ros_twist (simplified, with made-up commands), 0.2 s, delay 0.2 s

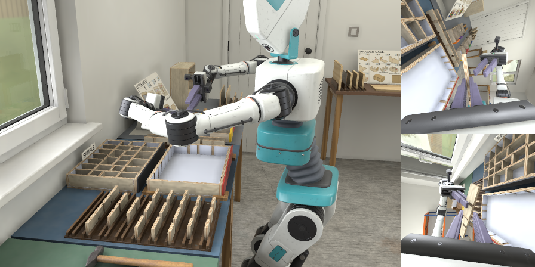R 435 -12 264, 0 94 -35, 0 -35 -94, 30. L 454 69 239, -27 -90 -32, -9 -31 95, 9. Base. Camera -151 1438 666, 33 -89 -32, -94 -35 0

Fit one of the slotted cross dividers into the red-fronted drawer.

right_twist: {linear: {x: 0.035, y: -0.138, z: 0.077}, angular: {x: 0.67, y: -0.01, z: -0.01}}
right_gripper: {position: 0.030}
left_twist: {linear: {x: 0.079, y: -0.093, z: 0.107}, angular: {x: -0.52, y: 0.05, z: 0.49}}
left_gripper: {position: 0.000}
cmd_vel: {linear: {x: 0.000, y: 0.000}, angular: {z: 0.00}}
